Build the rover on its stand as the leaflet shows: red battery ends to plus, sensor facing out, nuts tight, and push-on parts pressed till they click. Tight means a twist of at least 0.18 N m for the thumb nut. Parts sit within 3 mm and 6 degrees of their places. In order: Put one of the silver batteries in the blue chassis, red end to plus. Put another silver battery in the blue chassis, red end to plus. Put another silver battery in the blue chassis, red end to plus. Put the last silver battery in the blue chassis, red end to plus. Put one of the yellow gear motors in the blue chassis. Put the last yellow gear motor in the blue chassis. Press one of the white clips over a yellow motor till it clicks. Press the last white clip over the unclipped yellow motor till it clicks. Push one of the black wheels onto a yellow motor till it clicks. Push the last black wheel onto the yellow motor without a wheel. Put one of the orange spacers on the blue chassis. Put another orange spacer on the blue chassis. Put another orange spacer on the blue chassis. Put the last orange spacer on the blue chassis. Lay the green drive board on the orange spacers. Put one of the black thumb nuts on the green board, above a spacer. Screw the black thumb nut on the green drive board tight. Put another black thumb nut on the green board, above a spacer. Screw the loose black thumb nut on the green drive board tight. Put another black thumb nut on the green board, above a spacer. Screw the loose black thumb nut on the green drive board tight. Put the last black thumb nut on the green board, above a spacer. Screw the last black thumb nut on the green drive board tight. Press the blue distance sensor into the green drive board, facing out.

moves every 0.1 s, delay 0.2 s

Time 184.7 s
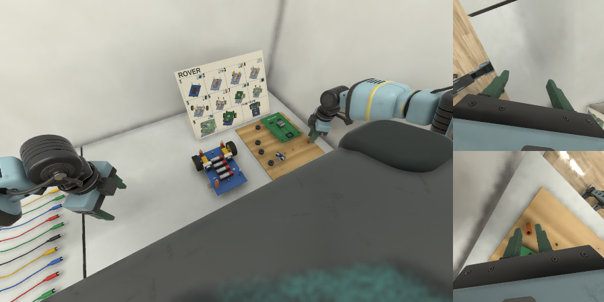C554 R598645373500600499477499403028e622555309 L425617289499600501502499600078e377551230

hold
hold
R500498500
R499490499
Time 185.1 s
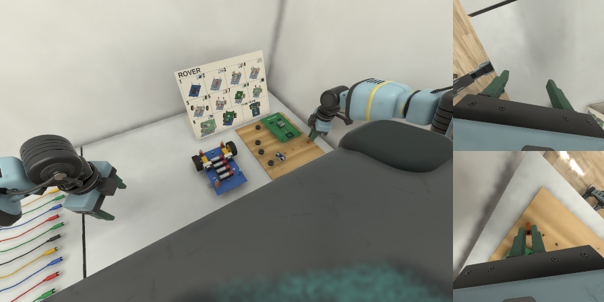C554 R598645373500600499477499403013e622555309 L425617289499600501502499600078e377551230

R497481496
R490481485
R481486476500498501500
R473490473500488501500
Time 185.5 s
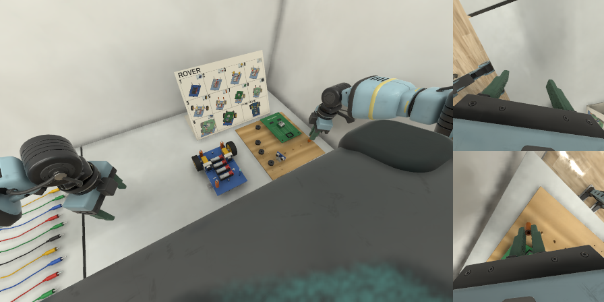C554 R598641372500600499477499403013e623553308 L425617289499600501502499600078e377551230

R466491474500476500500
R457489475500465500500
R451486475500457501500
R448484475499452501500
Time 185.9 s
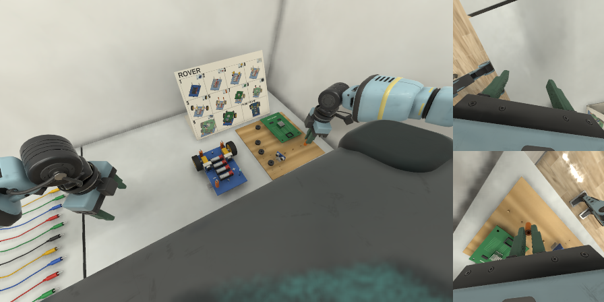C554 R586636362500600500495500400013e627550304 L425617289499600501502499600078e377551231

R448484475499452500500e488501514
R447484475500452500500e483501518
R447484476500453500500
R448484475500453500500
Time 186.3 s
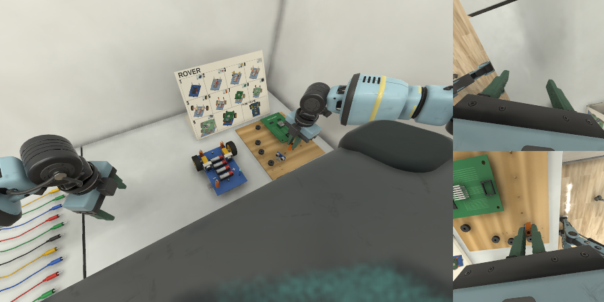C554 R565629350500600500561500421013e624550307 L425617289499600501502499600078e377551230

R448484475499452500500
R447483475500452501500
R448484475500453501500e462500525
R454487478500454500500
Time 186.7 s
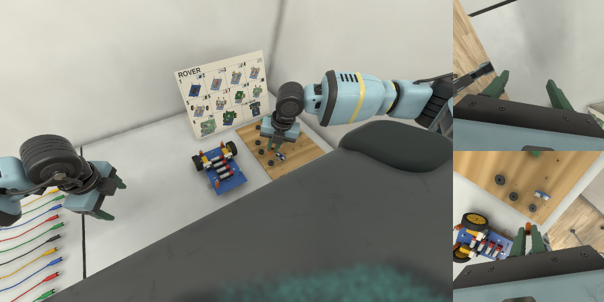C554 R542622340500600500598500481013e614552316 L425617289499600501502499600078e377550230

R460490481500458500500
R469498485499471501500
R479505490500485500500
R490511495500494500500
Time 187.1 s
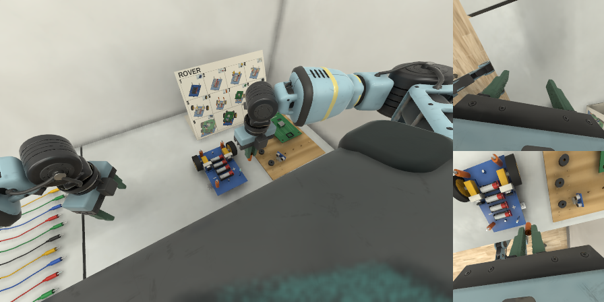C554 R521616330500600500588500548013e598552326 L425617289499600501502499600078e377550230

R497512498
R500510500
R500507500
R500505500
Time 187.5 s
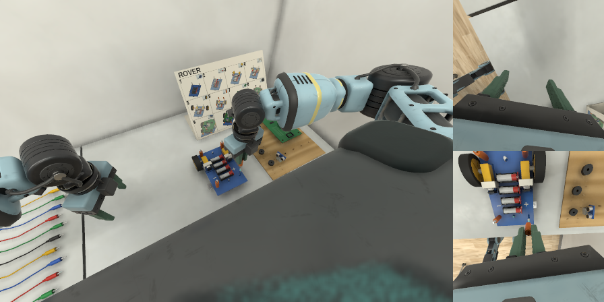C554 R516619327500600500580500560013e592555328 L425617289499600501502499600078e377550230

R500503500
hold
hold
hold
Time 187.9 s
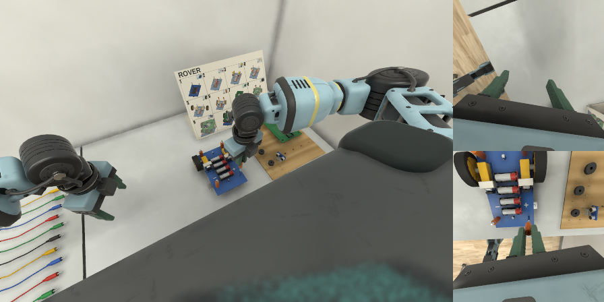C554 R516622327500600500580500560013e592556328 L425617289499600501502499600078e377550230

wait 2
R501501500
R501503499
R501505499501499500500
R501506499
R500506499
R500505500
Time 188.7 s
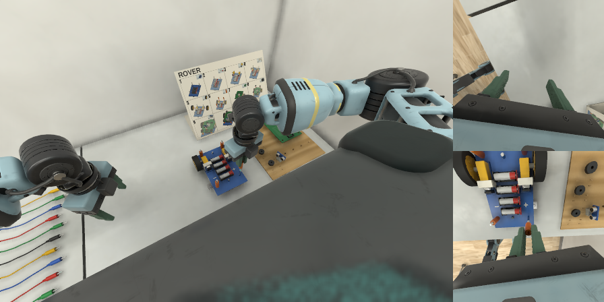C554 R516623327500600501580500560013e592557328 L425617289499600501502499600078e377550230

R500504500
R500504500
R500504500
R500504500
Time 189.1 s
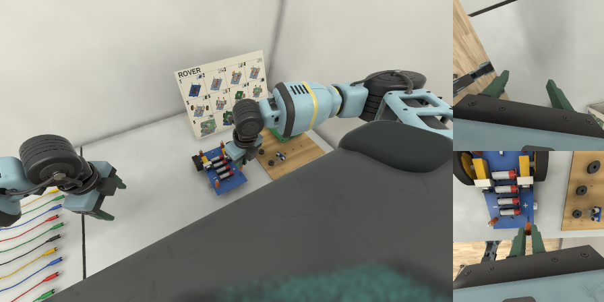C554 R516625326500600501580500561013e592558327 L425617289499600501502499600078e377550230

R500505500
R500506500
R500506500
R500505500
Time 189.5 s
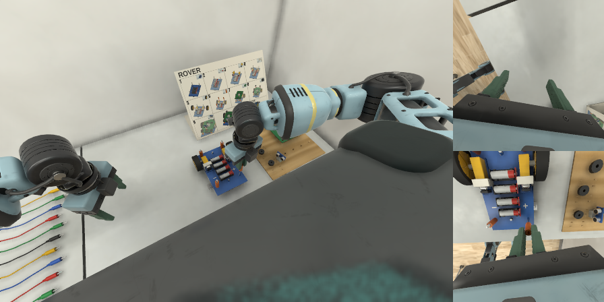C554 R516627327500600501580500561013e592559327 L425617289499600501502499600078e377550230

hold
hold
R500501500
R500505500
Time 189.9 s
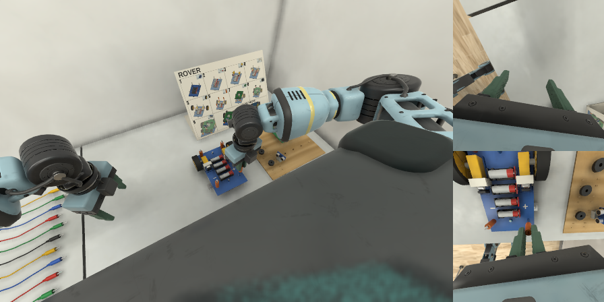C554 R516629327500600501580500560013e592559327 L425617289499600501502499600078e377550230

R500510500
R500513500
R500514500
R500513500
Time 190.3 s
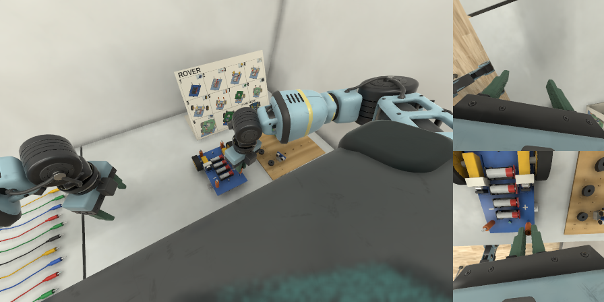C554 R516632327500600501580500561013e592560327 L425617289499600501502499600078e377550230

R500510500
R500507500
R500504500500500500510
R500502500500500500509
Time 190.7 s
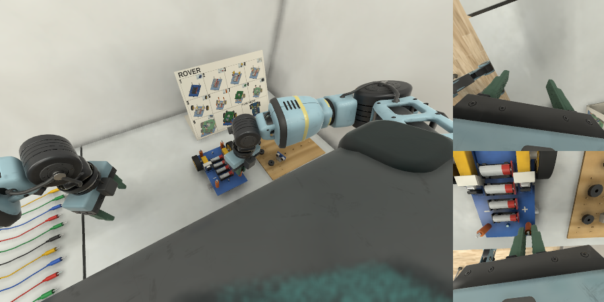C554 R516637327500600501580500560013e591563327 L425617289499600501502499600078e377550230

hold
hold
R500498500
R501487501
R504477506500502500504e506484502
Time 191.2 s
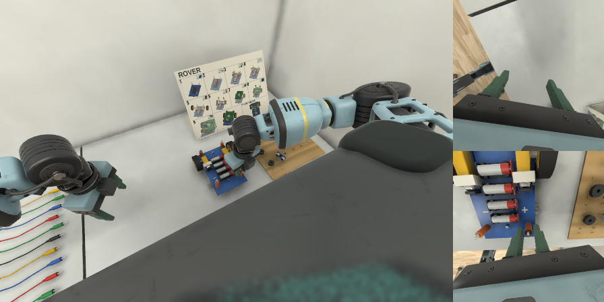C554 R516638327500600501580500560022e591564326 L425617289499600501502499600078e377550230

R515478520500514500500e516483498
R526484534500526500507
R534492544500533500500
R538498549500536500504
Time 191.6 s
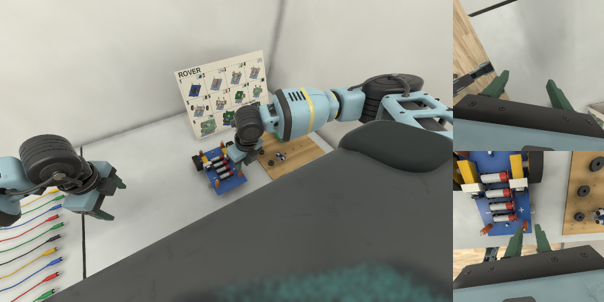C554 R519630331500600501585500553026e594559327 L425617289499600501502499600078e377550230

R539500551500536500500
R539500552500536500504
R539500551500536500500
R539500551500537500504e503496499
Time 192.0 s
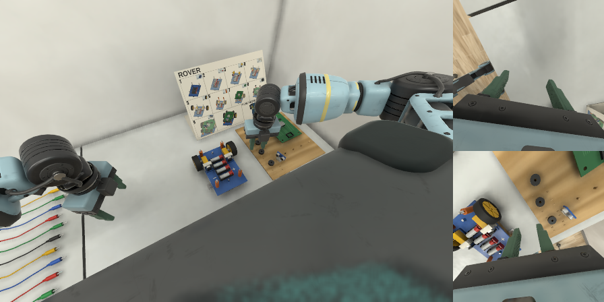C554 R535628351500600501600500504033e604556322 L425617289499600501502499600078e377550230

R539500551500536500500e498496502
R538499551501536499504
R538500549501537499500
R536502547501536500500
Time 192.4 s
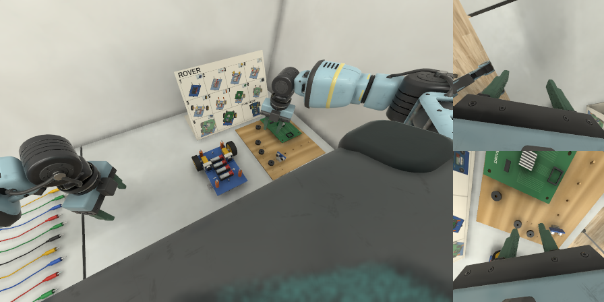C554 R552628373499600500587501450041e606555321 L425617289499600501502499600078e377550230

R528507536501526500500
R518512524501515499500
R508514512
R501513503
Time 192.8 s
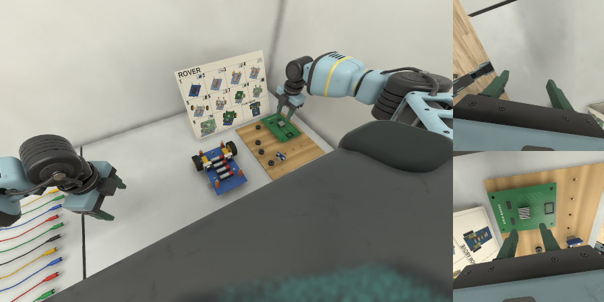C554 R567629392499600500552501415045e599557324 L425617289499600501502499600078e377550230

R499510500
R500507500500500500500
R500505500
R499503500
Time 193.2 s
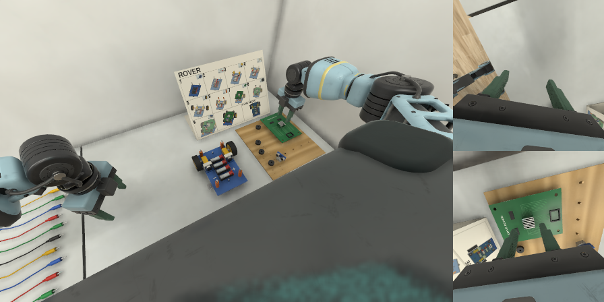C554 R569635395499600500547501412045e596560326 L425617289499600501502499600078e377550230

hold
hold
hold
R500511499
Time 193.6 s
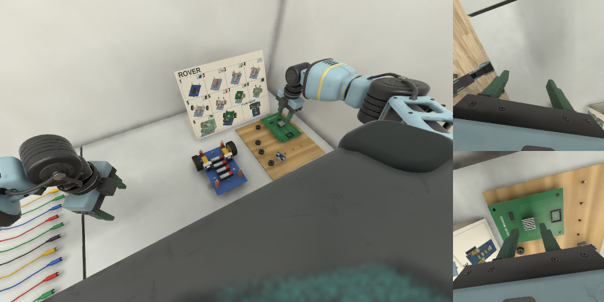C554 R569636396499600500547501412045e595560326 L425617289499600501502499600078e377550230

R499520499
R499520499
R500514500
R500510500
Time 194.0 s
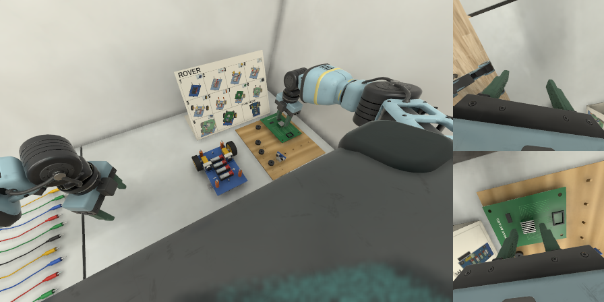C554 R568641395499600500547500412045e593563326 L425617289499600501502499600078e377550230

R500507500
R500505500
R500503500
hold
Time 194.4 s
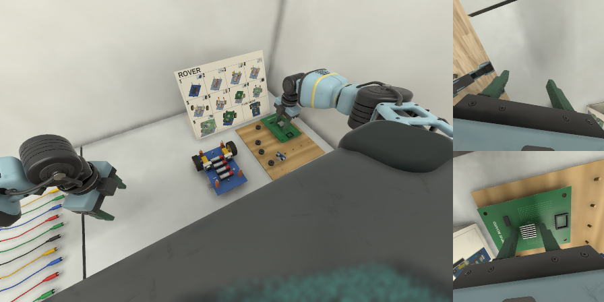C554 R568646395499600500547500412045e591565326 L425617289499600501502499600078e377550230

hold
R500500500500500500460
R500500500500500500460
R500500500500500500460
R500500500500500500472
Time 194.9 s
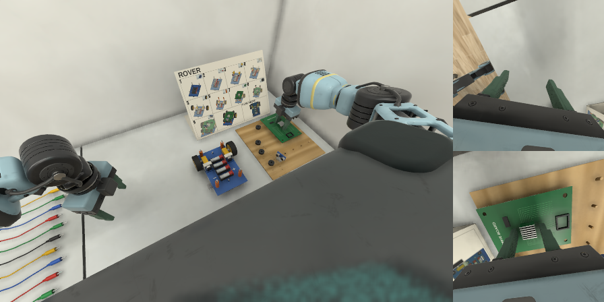C554 R568646395499600500547501412042e591565326 L425617289499600501502499600078e377550230

R500498500
R499488500e505490501
R497476498
R487469490
